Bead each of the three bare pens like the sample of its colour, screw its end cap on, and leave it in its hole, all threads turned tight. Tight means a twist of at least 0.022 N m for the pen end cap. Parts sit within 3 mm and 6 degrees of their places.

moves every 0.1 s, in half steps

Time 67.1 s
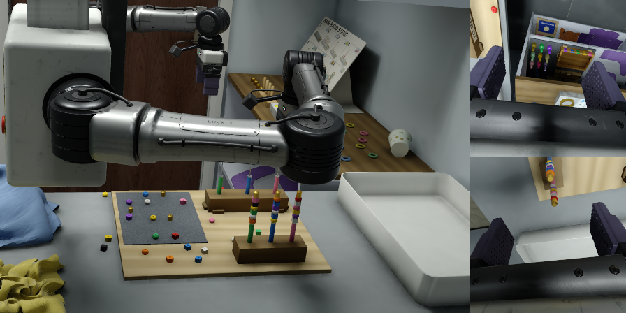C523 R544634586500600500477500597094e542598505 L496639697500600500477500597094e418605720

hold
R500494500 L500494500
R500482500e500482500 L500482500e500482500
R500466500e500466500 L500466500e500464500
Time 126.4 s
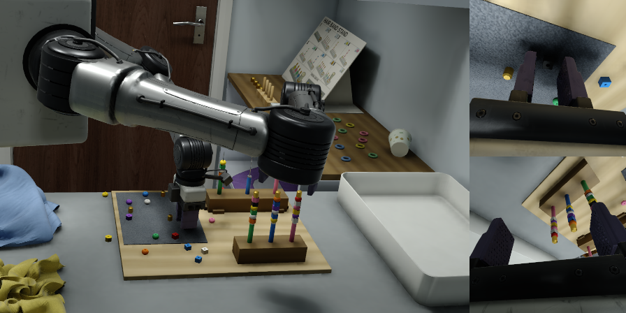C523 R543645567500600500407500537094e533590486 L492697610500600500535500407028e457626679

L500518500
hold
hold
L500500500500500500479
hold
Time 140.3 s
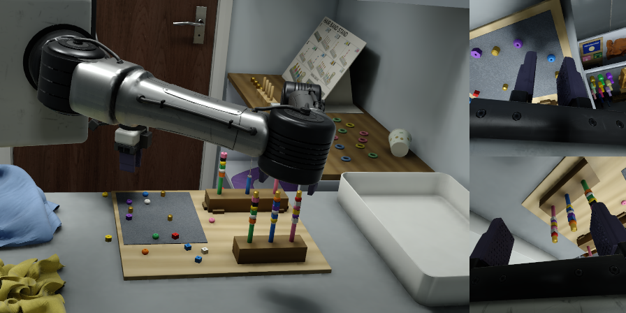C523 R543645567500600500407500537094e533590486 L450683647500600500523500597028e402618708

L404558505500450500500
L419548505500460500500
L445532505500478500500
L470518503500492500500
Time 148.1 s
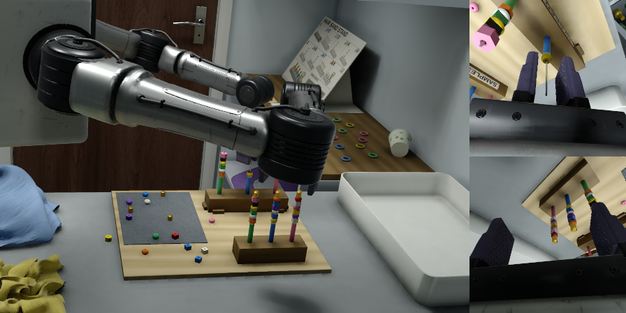C523 R543645567500600500407500537094e533590486 L526666648500600500557500582025e455613688

L491418485500508500500e507458512
L482444467500510502500
L470486439500514502500
L459520418500516500500
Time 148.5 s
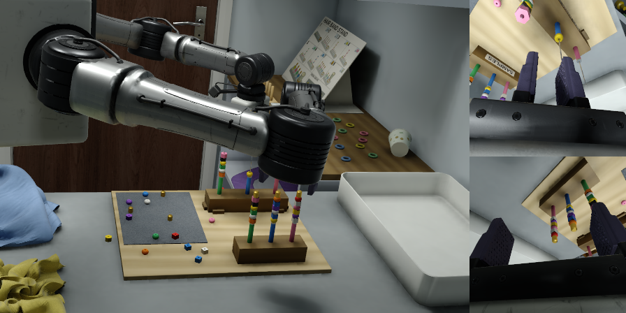C523 R543645567500600500407500537094e533590486 L523654641500600500563500578025e456608689

L454542412500516500500
L455552417500514500500
L459558418500514500500
L459558418500516500500
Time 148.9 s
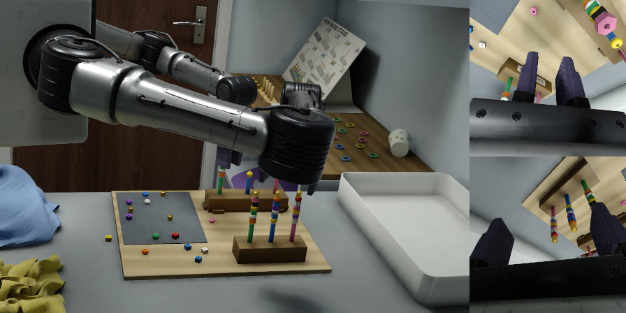C523 R543645567500600500407500537094e533590486 L513664623500600500571500570025e458616684

L457558417500516502500
L456558419500516502500e516536461
L459558418500516500500
L458556420500514500500
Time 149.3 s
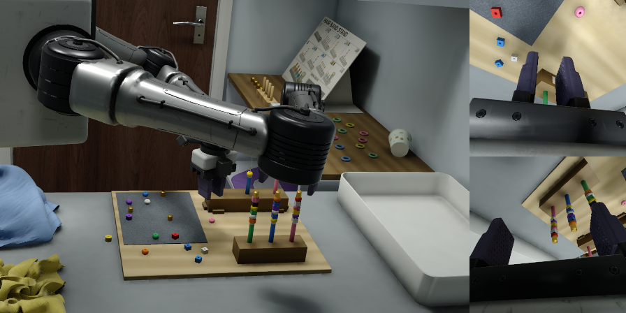C523 R543645567500600500407500537094e533590486 L504677606500600500579500561025e461624675

L458556420498514500500
L461552426498514500500
L472538446500510500500
L483522467
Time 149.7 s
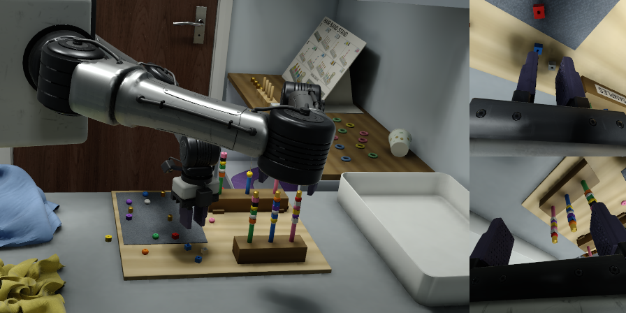C523 R543645567500600500407500537094e533590486 L496687591500600500584500554025e463633665

L492510484
L496506493
hold
hold
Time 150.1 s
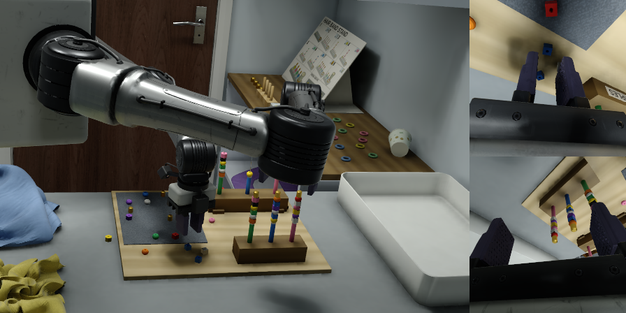C523 R543645567500600500407500537094e533590486 L494689588500600500585500553025e463634663

hold
L500522502500502500500
L500542500
L498548500
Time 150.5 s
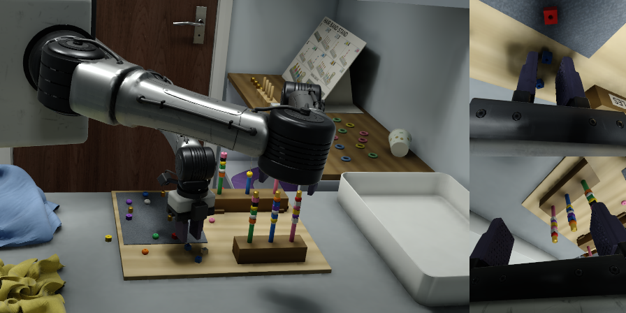C523 R543645567500600500407500537094e533590486 L494695588500600500585500553025e462636662

L500538500
L502528500
L500518500
hold
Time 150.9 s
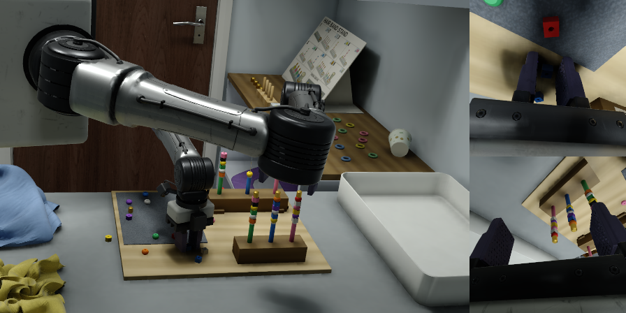C523 R543645567500600500407500537094e533590486 L494700588500600500585500553025e460639661

hold
L502500500500500500483
hold
hold
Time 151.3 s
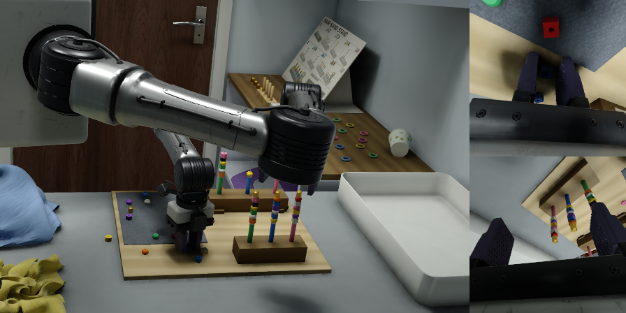C523 R543645567500600500407500537094e533590486 L494700588500600500585500553020e460639661

hold
hold
hold
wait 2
L501482504
